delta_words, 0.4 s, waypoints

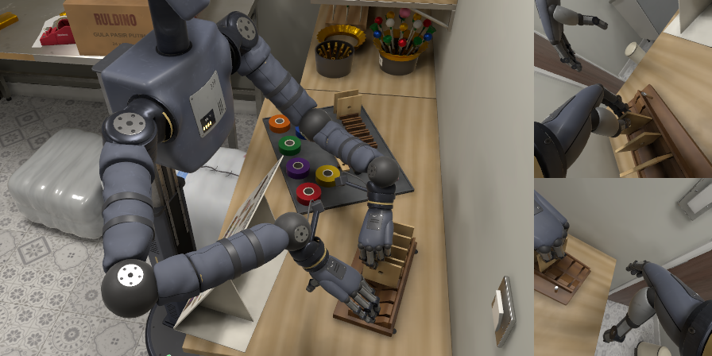R 115 959 618, 0 100 0, 92 0 -38, 96, tips 15 -23 117, 21 117 118, 4 118 119, -12 118 115, -28 114 95. L 209 1040 778, 16 98 -12, 41 5 91, 0, tips 14 -38 124, 24 -53 125, 6 -53 125, -10 -43 56, -22 -41 51. Base. Camera 1170, -3 69 72, 100 4 0

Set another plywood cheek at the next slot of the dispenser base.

Rt500500500i500499500m500500500l499501499 L down 26 near 1 tipaway 0 close 1t500487495i498506498m500507497r500500500l501500501
